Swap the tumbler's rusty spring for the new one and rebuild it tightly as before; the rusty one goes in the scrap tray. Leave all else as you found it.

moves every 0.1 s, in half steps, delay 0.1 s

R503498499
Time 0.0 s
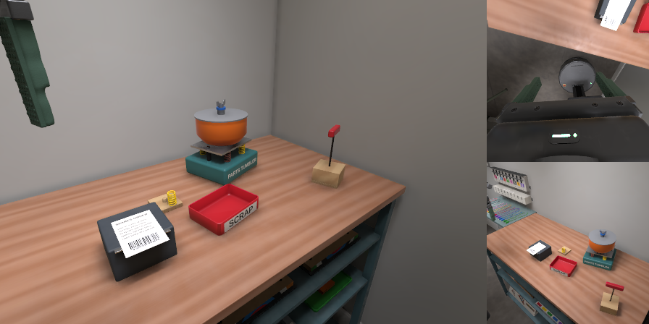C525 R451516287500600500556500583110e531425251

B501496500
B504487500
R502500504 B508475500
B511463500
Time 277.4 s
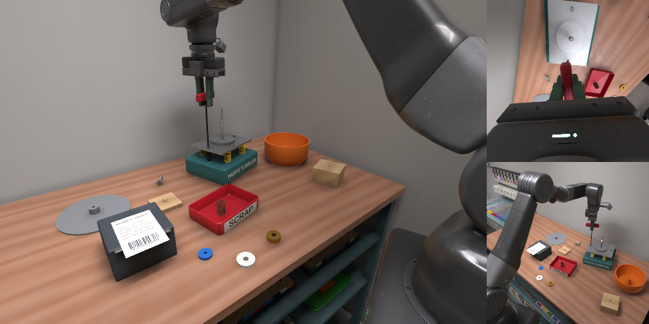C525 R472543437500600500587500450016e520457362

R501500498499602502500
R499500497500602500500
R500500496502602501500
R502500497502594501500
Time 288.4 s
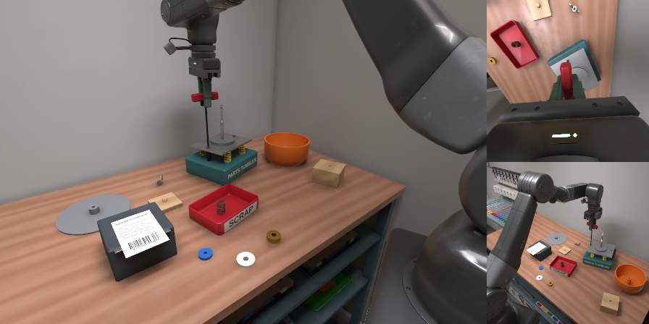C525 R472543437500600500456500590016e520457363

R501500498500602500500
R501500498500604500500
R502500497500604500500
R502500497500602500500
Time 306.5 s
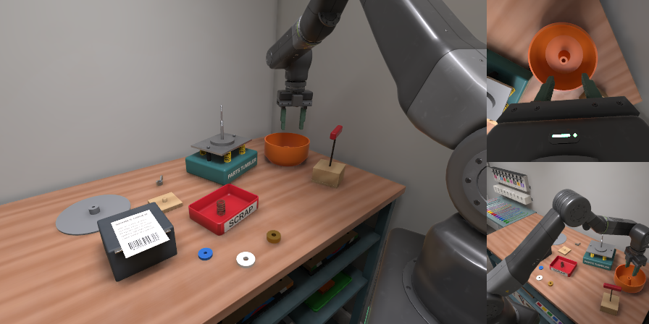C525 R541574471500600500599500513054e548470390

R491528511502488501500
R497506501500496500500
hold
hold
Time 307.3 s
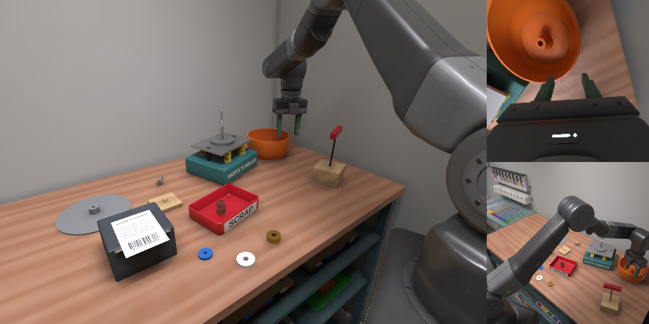C525 R540577473500600500598500518054e547473392

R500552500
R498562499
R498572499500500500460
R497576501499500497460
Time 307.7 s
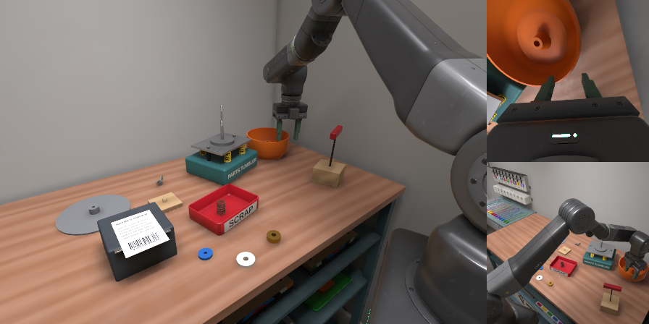C525 R540582473498600500598502519054e547476394

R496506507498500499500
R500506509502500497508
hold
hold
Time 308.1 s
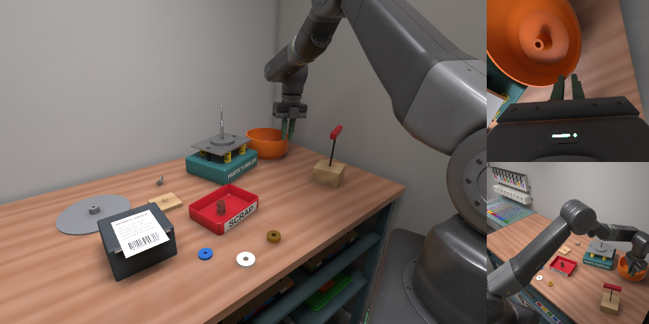C525 R539581474496600499598504520014e548477395

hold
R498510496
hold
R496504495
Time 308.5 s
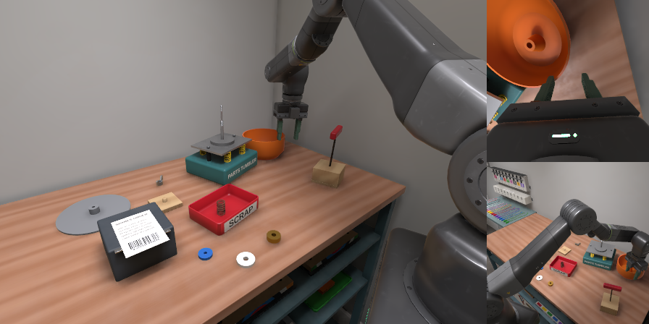C525 R540581475497600500598503519054e548476395

R493486496
R485468503
R465460517502500497500
R445472531502502497500
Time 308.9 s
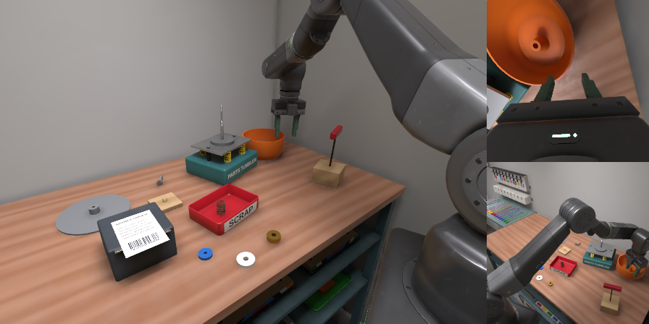C525 R536576476498600500598502519054e546476394

R432490539500502496500
R431504541
R442516533501500498500
R459520523
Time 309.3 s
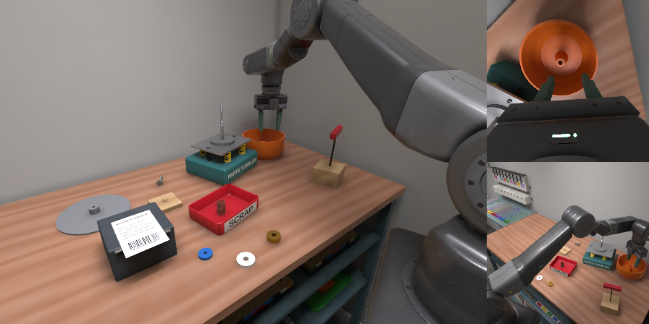C525 R522576484500600500598500519054e539486397

R481512510
R495502501
R499498497
hold
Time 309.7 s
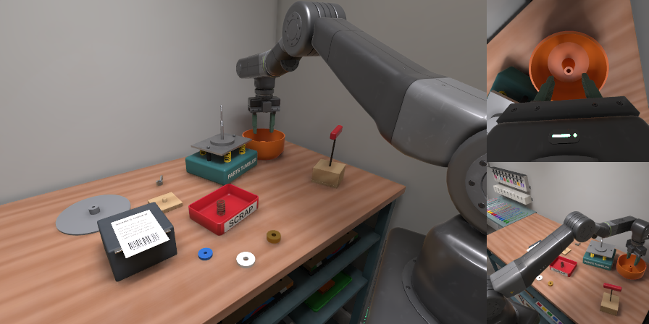C525 R519579487501600500598499519054e536494399

R499498497501500498500
hold
R501512498
R505534499
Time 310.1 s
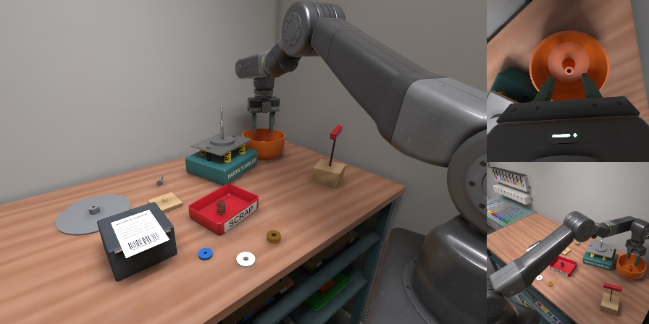C525 R518580487501600500598499519054e535495399

R505550499
R505554499
R503538499
R501514498
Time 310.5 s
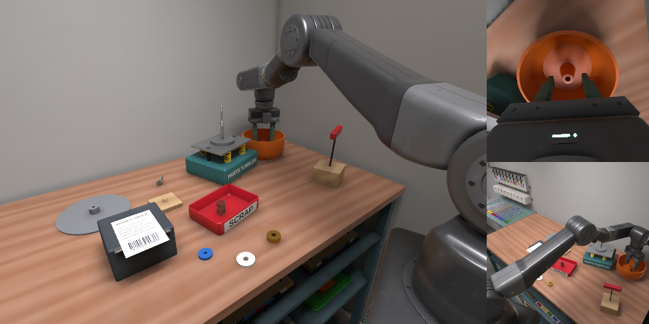C525 R519591487502600500598498519054e535501401

hold
R501496498502500501460
R501498498500500500460
R500498496500500500460
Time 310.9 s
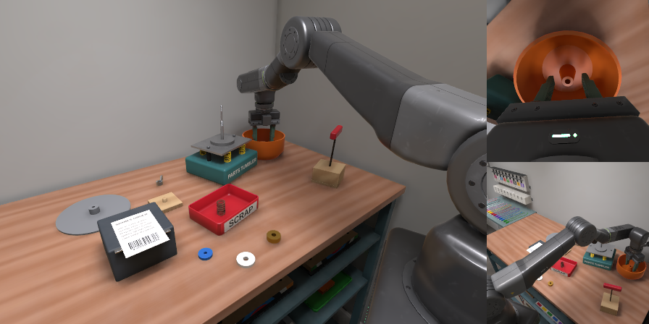C525 R519591487501600501598499518054e535501401

hold
R501496498500500500460
R501498498500500500472
hold
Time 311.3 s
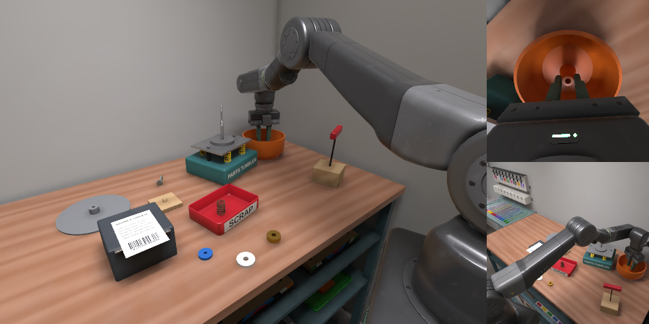C525 R519591487501600500598499518025e535501401

hold
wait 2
R501470498
R499438497
R500416496
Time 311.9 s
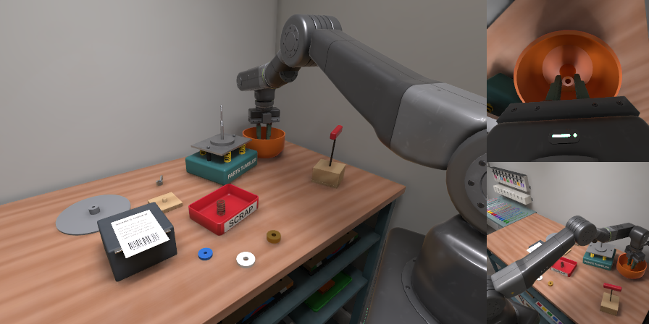C525 R519585487501600501598499518025e536497400

R500410496
R499408495
R495408493
R488402484
